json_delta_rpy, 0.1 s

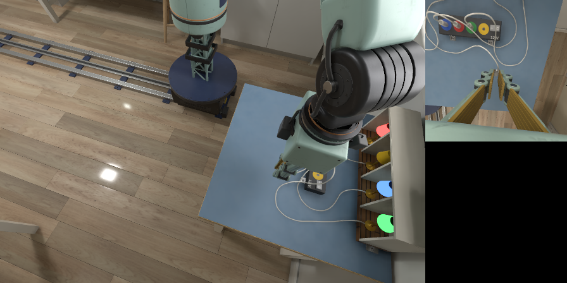R 543 -795 90, -2 -1 -100, -3 -100 1, 11. Base. Camera 431 -1031 629, -15 43 -89, 95 32 0

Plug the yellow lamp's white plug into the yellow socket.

{"arm": {"position": {"x": 9.7, "y": 6.5, "z": 0.8}, "rotation": {"roll": 0.0, "pitch": -3.8, "yaw": -0.1}, "grip": 0.00}}
